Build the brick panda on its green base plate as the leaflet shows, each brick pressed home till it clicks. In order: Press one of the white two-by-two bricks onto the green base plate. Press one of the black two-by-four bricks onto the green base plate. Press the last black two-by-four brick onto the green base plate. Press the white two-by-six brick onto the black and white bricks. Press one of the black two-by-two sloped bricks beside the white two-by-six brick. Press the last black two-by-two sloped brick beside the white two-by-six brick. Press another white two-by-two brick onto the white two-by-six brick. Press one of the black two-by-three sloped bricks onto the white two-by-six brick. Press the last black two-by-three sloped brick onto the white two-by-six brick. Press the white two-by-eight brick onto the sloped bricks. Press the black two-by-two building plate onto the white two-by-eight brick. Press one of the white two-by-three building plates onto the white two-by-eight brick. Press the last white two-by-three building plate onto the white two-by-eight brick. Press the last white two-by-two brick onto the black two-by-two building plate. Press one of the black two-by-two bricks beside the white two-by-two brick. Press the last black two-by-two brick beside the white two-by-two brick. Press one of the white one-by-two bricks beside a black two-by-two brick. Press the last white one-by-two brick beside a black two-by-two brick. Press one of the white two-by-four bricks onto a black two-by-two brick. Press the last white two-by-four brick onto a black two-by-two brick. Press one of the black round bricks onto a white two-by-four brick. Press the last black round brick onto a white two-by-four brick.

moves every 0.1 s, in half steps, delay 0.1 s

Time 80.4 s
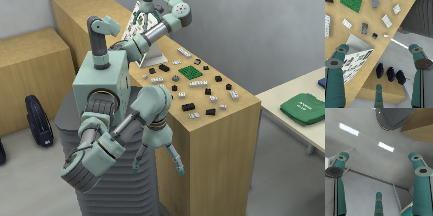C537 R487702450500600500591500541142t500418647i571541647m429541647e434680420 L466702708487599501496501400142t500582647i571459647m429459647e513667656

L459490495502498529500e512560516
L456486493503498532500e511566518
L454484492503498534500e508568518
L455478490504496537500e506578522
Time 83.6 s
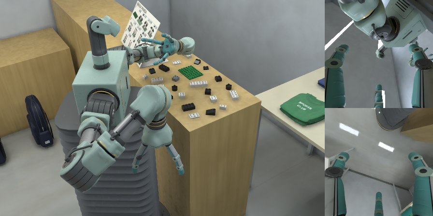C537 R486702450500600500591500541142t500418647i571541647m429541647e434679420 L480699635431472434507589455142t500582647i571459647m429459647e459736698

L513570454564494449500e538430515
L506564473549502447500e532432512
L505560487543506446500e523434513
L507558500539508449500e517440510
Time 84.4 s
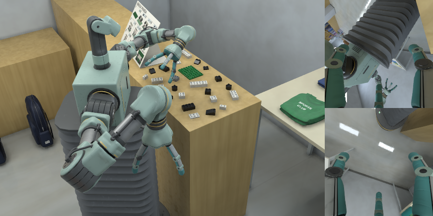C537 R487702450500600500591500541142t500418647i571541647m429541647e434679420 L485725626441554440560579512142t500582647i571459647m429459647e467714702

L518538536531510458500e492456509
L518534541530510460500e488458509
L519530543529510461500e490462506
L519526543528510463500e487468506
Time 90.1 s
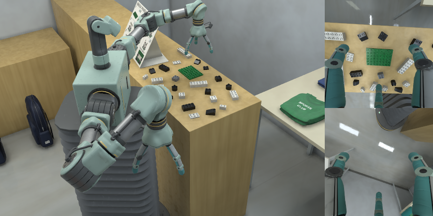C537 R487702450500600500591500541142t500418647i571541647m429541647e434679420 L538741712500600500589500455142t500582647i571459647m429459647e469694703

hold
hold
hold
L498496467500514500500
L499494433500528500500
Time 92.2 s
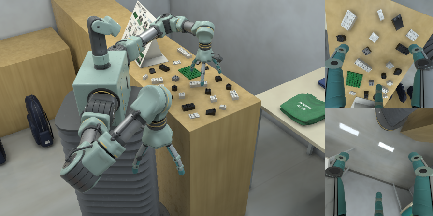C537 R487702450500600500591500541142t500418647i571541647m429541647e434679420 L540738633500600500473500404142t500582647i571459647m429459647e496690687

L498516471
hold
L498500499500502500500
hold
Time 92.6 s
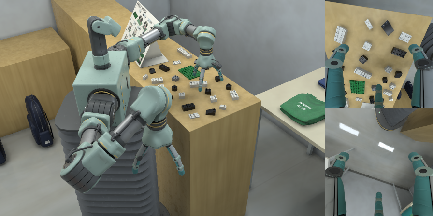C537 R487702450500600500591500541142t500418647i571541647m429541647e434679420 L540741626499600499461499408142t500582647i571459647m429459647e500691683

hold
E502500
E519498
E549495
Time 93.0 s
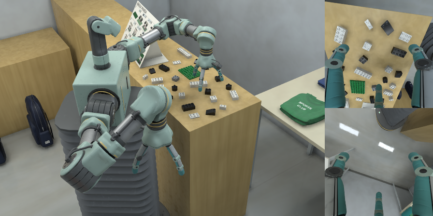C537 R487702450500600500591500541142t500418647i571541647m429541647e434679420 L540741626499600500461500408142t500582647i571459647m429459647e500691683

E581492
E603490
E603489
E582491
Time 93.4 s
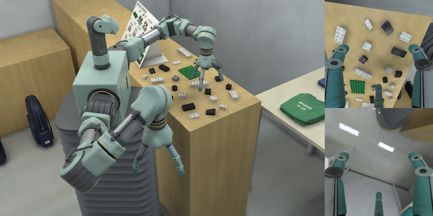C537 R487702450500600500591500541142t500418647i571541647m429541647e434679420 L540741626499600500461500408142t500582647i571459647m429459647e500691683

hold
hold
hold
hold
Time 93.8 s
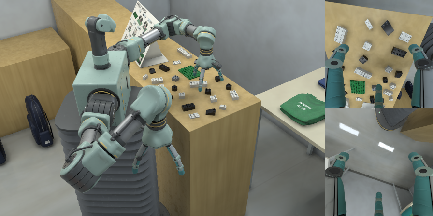C537 R487702450500600500591500541142t500418647i571541647m429541647e434679420 L540741626499600500461500408142t500582647i571459647m429459647e500691683

hold
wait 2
L509520513499486498500t500492500i493504500m507504500
L522544524499470498500t500488500i490506500m511506500
L536570537500452500500t500489500i490506500m510506500
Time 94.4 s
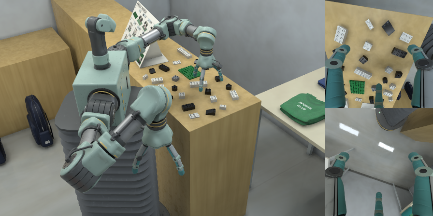C537 R487702450500600500591500541142t500418647i571541647m429541647e434679420 L542744627500600500467500406133t500574647i564463647m436463647e500693683

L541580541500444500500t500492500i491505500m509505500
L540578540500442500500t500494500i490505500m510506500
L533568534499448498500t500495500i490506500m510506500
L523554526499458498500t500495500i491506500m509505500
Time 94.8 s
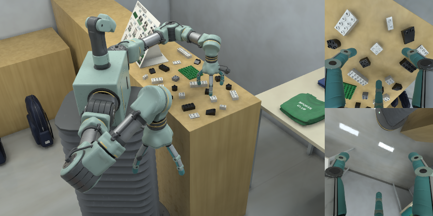C537 R487702450500600500591500541142t500418647i571541647m429541647e434679420 L549757634499600499499499400108t500565647i553469647m448470647e500701684

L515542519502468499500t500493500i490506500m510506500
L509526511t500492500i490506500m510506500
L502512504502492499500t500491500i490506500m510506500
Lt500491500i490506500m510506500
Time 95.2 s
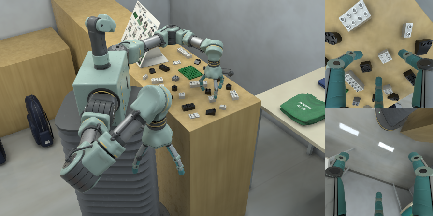C537 R487702450500600500591500541142t500418647i571541647m429541647e434679420 L551763636500600500513500401087t500557647i543476647m458476647e499704684

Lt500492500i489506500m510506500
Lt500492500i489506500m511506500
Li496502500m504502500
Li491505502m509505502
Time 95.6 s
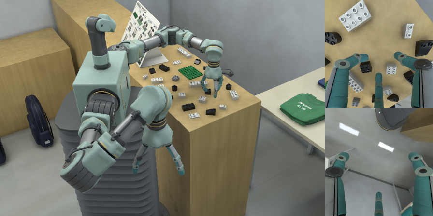C537 R487702450500600500591500541142t500418647i571541647m429541647e434679420 L551763636500600500513500401062t500547647i530483647m470483647e499704684

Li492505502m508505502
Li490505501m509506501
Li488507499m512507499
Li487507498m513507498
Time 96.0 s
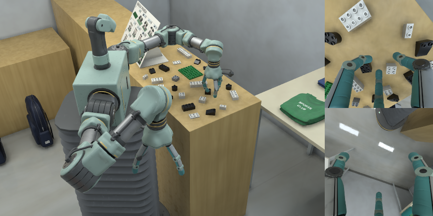C537 R487702450500600500591500541142t500418647i571541647m429541647e434679420 L551763636500600500513500401047t500545647i522487649m478488649e499704684

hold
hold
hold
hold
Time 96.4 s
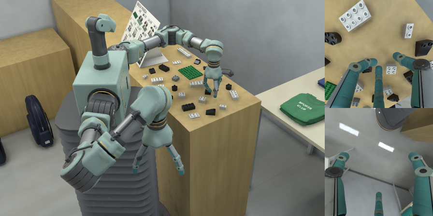C537 R487702450500600500591500541142t500418647i571541647m429541647e434679420 L551763636500600500513500401030t500545647i510494647m489494647e499704684

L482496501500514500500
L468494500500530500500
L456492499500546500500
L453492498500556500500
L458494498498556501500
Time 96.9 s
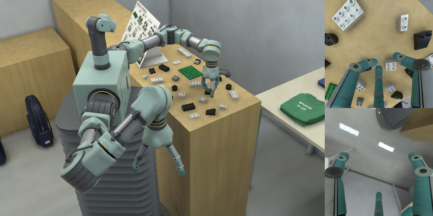C537 R487702450500600500591500541142t500418647i571541647m429541647e434679420 L547763636500600500496500400030t500545647i510494647m490494647e497703686

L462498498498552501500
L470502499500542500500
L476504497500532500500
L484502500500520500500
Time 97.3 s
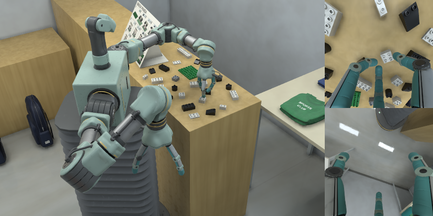C537 R487702450500600500591500541142t500418647i571541647m429541647e434679420 L541762635500600500469500405030t500545647i510494647m490494647e495702688

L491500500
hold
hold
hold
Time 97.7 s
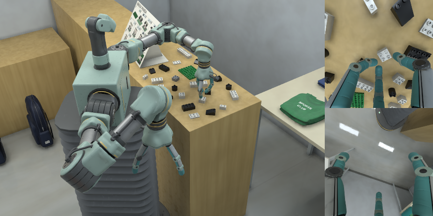C537 R487702450500600500591500541142t500418647i571541647m429541647e434679420 L539763635500600500461500408030t500545647i510494647m490494647e494702689

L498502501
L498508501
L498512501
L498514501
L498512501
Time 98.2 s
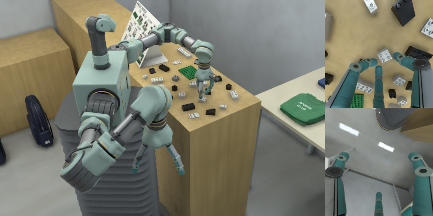C537 R487702450500600500591500541142t500418647i571541647m429541647e434679420 L540765635500600500461500408030t500545647i510494647m490494647e494703689

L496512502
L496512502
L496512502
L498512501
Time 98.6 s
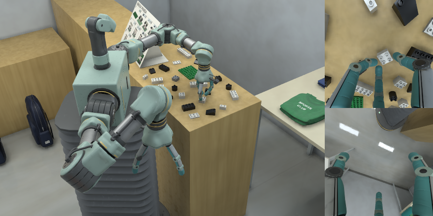C537 R487702450500600500591500541142t500418647i571541647m429541647e434679420 L539767635500600500461500408030t500545647i510494647m490494647e494704689

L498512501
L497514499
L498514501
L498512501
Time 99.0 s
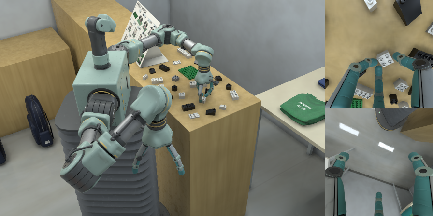C537 R487702450500600500591500541142t500418647i571541647m429541647e434679420 L539770635500600500461500408030t500545647i510494647m490494647e494705689

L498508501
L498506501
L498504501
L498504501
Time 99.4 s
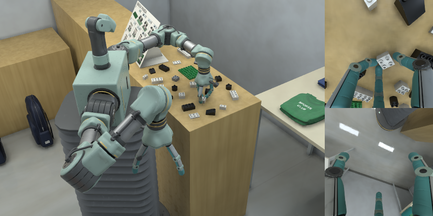C537 R487702450500600500591500541142t500418647i571541647m429541647e434679420 L539772635500600500461500408030t500545647i510494647m490494647e494706688

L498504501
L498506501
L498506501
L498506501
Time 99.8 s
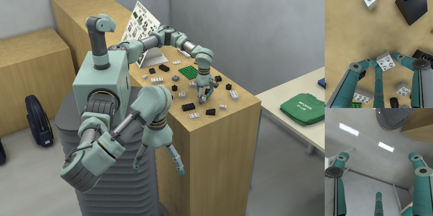C537 R487702450500600500591500541142t500418647i571541647m429541647e434679420 L539773635500600500461500408030t500545647i510494647m490494647e494707688

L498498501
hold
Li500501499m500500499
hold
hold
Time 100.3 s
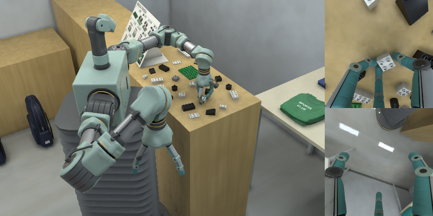C537 R487702450500600500591500541142t500418647i571541647m429541647e434679420 L540773635500600500461500408029t500545647i510494647m490494647e494707688

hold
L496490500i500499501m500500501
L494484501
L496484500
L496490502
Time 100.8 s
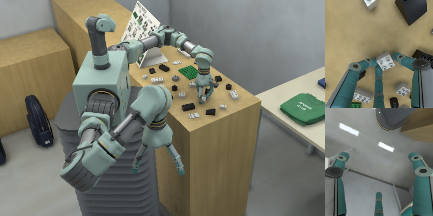C537 R487702450500600500591500541142t500418647i571541647m429541647e434679420 L539772635500600500461500408030t500545647i510494647m490494647e494707688

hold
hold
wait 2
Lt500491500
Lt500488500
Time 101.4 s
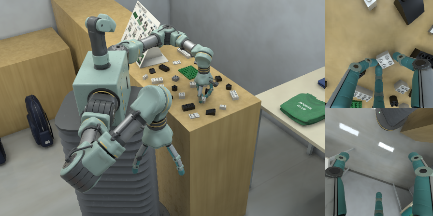C537 R487702450500600500591500541142t500418647i571541647m429541647e434679420 L539771635500600500461500408029t500545647i510494647m490494647e494706689

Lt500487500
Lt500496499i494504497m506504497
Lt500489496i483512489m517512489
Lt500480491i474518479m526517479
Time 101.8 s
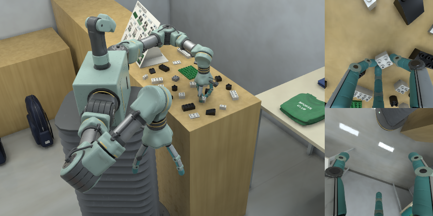C537 R487702450500600500591500541142t500418647i571541647m429541647e434679420 L539771635500600500461500408023t500537648i508493646m492493646e494706689

Lt500475490i476516480m525517479
Lt500474490i476515479m525516479
hold
Lt500475491
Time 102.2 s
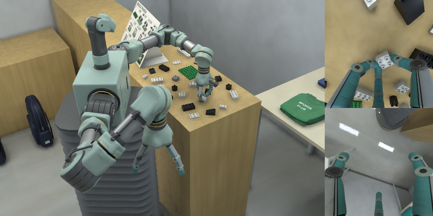C537 R487702450500600500591500541142t500418647i571541647m429541647e434679420 L539771635500600500461500408018t500537646i505495645m495495645e494706689

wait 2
L496470514500494500500
L491444533500486500500
L484440570500474500500
L476460602500466500500
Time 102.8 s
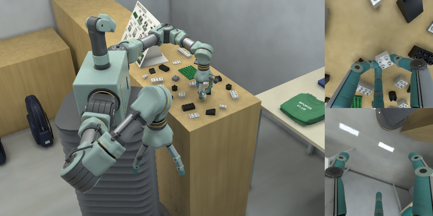C537 R487702450500600500591500541142t500418647i571541647m429541647e434679420 L539766638500600500465500406018t500537646i505495645m495495645e492704690

L471484626500458500500
L469494634500454500500
L470500636500452500500
L472500635500450500500
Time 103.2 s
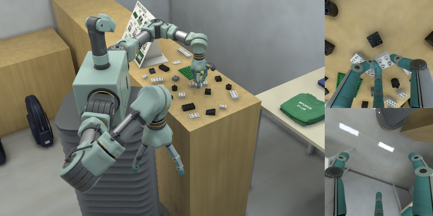C537 R486702450500600500591500541142t500418647i571541647m429541647e434679420 L534763659500600500489500401018t500537646i505495645m495495645e479701699

L471500633500450500500
L471498633502452499500
L471498633502452499500
L471500633502452499500
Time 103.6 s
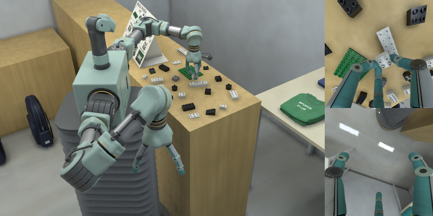C537 R487702450500600500591500541142t500418647i571541647m429541647e434679420 L530763681500600500518500402018t500537646i505495645m495495645e465701705

L472502623500456500500
L474506610500460500500
L480514584500470500500
L486520561503478501500
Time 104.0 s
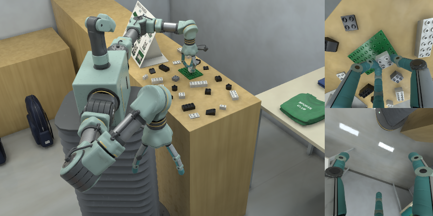C537 R486702450500600500591500541142t500418647i571541647m429541647e434679420 L525764702500600499543499410018t500537646i505495645m495495645e456700707

L492518532503488501500
L495508512
hold
hold
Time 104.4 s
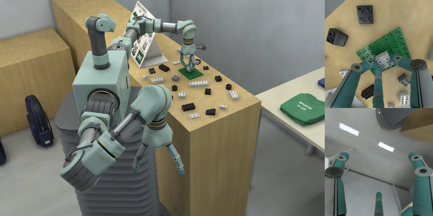C537 R487702450500600500591500541142t500418647i571541647m429541647e434679420 L524767708500600500549500413018t500537646i505495645m495495645e454700707

hold
hold
L499502498496498497500
L498506496494496497500
L498508496
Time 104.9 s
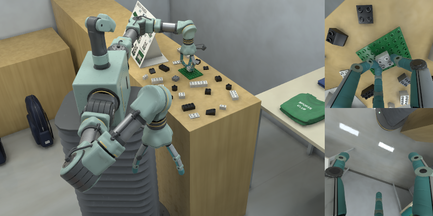C537 R487702450500600500591500541142t500418647i571541647m429541647e434679420 L524767708500600500549500413018t500537646i505495645m495495645e454700707

L497506499
L497506499
L497504499
hold
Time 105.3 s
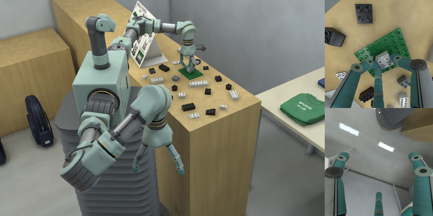C537 R487702450500600500591500541142t500418647i571541647m429541647e434679420 L524769708501600498551497414018t500537646i505495645m495495645e454701707

L497500499
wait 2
L497506499i476516480
L497512499501500502500
L496518500502500504500
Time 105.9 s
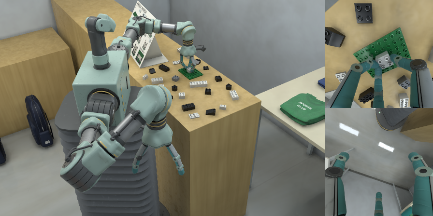C537 R487702450500600500591500541142t500418647i571541647m429541647e434679420 L524769708501600498551497414018t500537646i505495645m495495645e453701707

L496522500
L496520502
L496516502m524516480
L496508502498500501500
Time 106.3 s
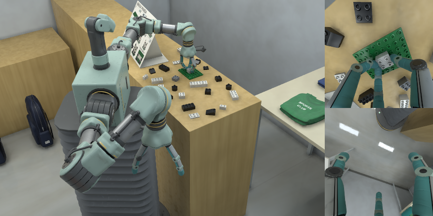C537 R486702450500600500591500541142t500418647i571541647m429541647e434679420 L524770708501600498551498414018t500537646i505495645m495495645e454701707

L496502502
L495500503497500499500
L496500502
hold
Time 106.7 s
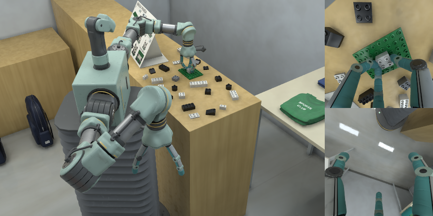C537 R487702450500600500591500541142t500418647i571541647m429541647e434679420 L524770708501600497551497414018t500537646i505495645m495495645e454701707

L496500502
hold
Lt500496499i493506496m507506496
Lt500516499i505499502m495499502
Lt500517499
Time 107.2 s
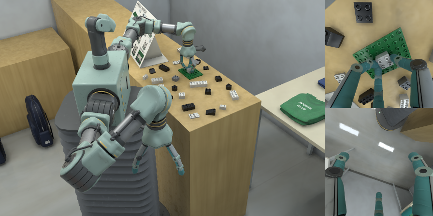C537 R486702450500600500591500541142t500418647i571541647m429541647e434679420 L524770708501600497551496414018t500537646i505495645m495495645e453701707

Lt500517498
Lt500502500
Lt500493501i504498501m496498501
Lt500490502i505497502m495497502
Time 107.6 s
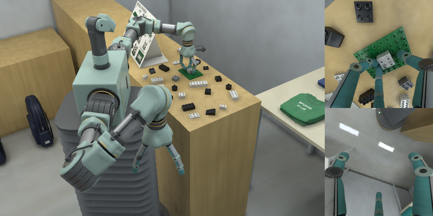C537 R487702450500600500591500541142t500418647i571541647m429541647e434679420 L524770708501600497551496414033t500554645i509495646m491495646e453701707

Lt500493501i506497502m494497502
Li505497502
Li504498502m496498502
Li502499502m501500501
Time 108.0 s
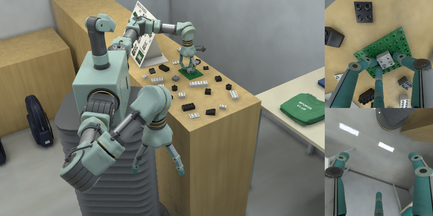C537 R486702450500600500591500541142t500418647i571541647m429541647e434679420 L524770708501600497551496414033t500545646i512493647m487493647e453701707

Li501499502m503502499
Li499500502m505503498
Li499500501m503502498
L496496497i498501500m502501499
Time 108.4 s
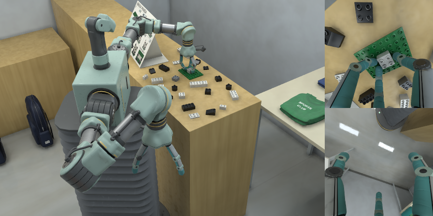C537 R486702450500600500591500541142t500418647i571541647m429541647e434679420 L524770708502600497551497414030t500545646i511494648m489494647e453701707

L496470493500496500500i498501499
L494440481500490500500i499500498
L489432447500476500500
L483448407501464502500i501499500
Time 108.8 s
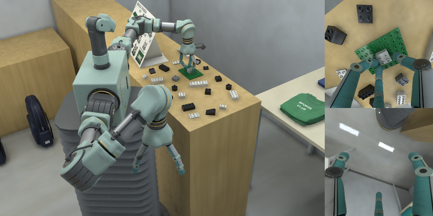C537 R487702450500600500591500541142t500418647i571541647m429541647e434679420 L524763705502600497555496417028t500545646i509495646m490494646e452700708

L478474377501454502500
L480488365501448502500
L479498363500446500500
L479500363500446500500
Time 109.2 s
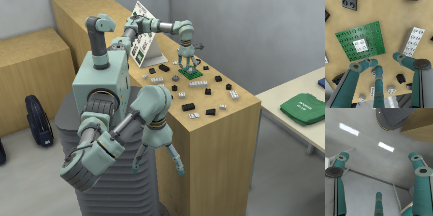C537 R486702450500600500591500541142t500418647i571541647m429541647e434679420 L521760687502600499574498433029t500545646i510494647m490494646e452699708

L477500364500444500500
L477498364498444501500e563506486
L477498364498444501500e573506480
L478498366499444503500e586508473
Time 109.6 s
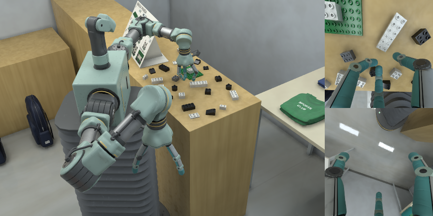C537 R487702450500600500591500541142t500418647i571541647m429541647e434679420 L517760660502600500593498464029t500545646i510494647m490494646e462701705

L478500366499444503500e597512465
L477500364499444503500e607520454
L477498364498444501500
L478500366498446501500
